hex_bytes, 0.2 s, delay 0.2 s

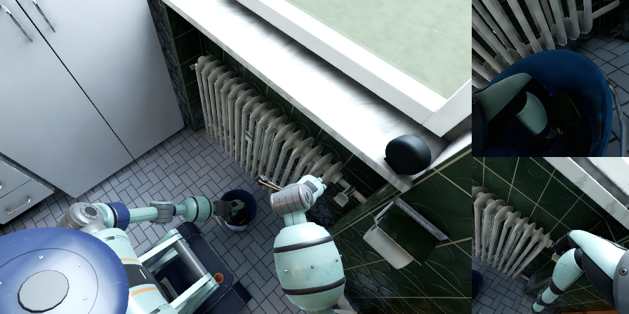R 180 701 252, 0 100 0, 75 0 66, 96, tips 15 -12 123, 21 106 124, 4 106 125, -13 107 122. L 18 1442 417, 9 99 -15, -76 -2 -65, 45, tips 15 -13 125, 21 -73 126, 4 -72 126, -13 -68 122. Camera 1554, 0 88 48, 100 0 0

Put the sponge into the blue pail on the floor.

8008008008008008000008008008008008008008008008008008008008037FC7ED8008008005F37F48CE80C80171A8057FF71F8047FD6EB814
